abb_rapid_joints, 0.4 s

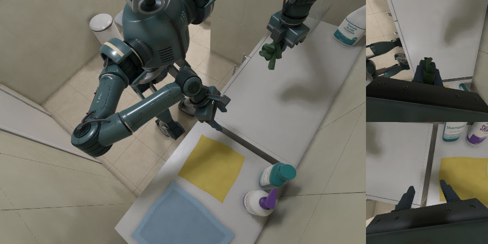R joints 109 51 -94 125 -98 73 -127, 452 -136 286, 47 19 -86, 39 -92 1, 65. L joints 134 30 -119 88 -53 89 119, 468 157 365, 0 0 -100, 94 -34 0, 14. Torso joints 258. Base. Camera 576 -380 878, -34 23 -91, 75 65 -12
T_ROB_R: MoveAbsJ [109.5,51.3,-94.2,124.6,-98.1,73.3,-126.9], vmax, fine, tool0;
T_ROB_R: g_MoveTo 64.7;
T_ROB_L: MoveAbsJ [134.3,29.8,-118.6,88.1,-52.7,89.2,118.5], vmax, fine, tool0;
T_ROB_L: g_MoveTo 14.1;
Set_torso [258.0];
Set_base [0.0,0.0,0.0];

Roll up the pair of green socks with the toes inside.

T_ROB_R: MoveAbsJ [109.5,51.4,-94.1,124.7,-98.1,73.3,-126.9], vmax, fine, tool0;
T_ROB_L: MoveAbsJ [134.4,29.8,-118.6,88.2,-52.7,89.2,118.6], vmax, fine, tool0;
T_ROB_L: g_MoveTo 8.2;
Set_base [-58.4,-36.7,-10.1];
